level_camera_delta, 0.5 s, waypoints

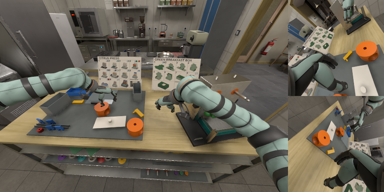R 109 364 340, 26 93 27, -89 12 44, 54, tips 13 6 105, 18 72 105, 3 73 105. L -197 365 398, -1 100 -2, -79 -2 -62, 53, tips 13 -7 104, 18 -73 105, 4 -72 105. Base. Camera 548, 0 63 78, 100 0 0

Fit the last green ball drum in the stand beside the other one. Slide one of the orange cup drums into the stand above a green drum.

R376523507480512517495t500503500i500498500m500497500 L446528573499513503494t500499500i500503500m500502500 B500500500
